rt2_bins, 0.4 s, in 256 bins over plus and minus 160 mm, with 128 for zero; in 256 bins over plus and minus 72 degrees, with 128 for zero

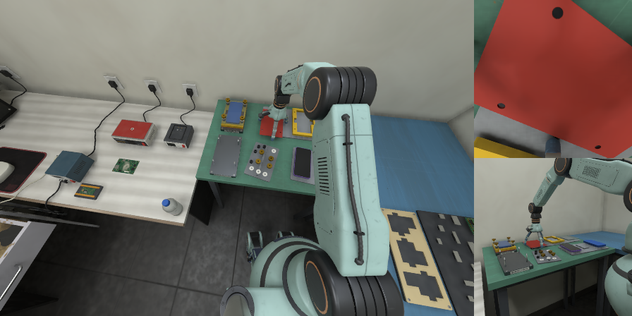R 604 12 840, 1 0 -100, 99 -14 1, 142, tips 0 -83 146, 72 41 145, -72 42 146. Base. Camera 39 209 1503, 49 0 -87, -1 -100 0

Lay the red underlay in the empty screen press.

0 131 130 128 128 128 128 0 128 128 128 128 128 128 128 128 128 128 128 128
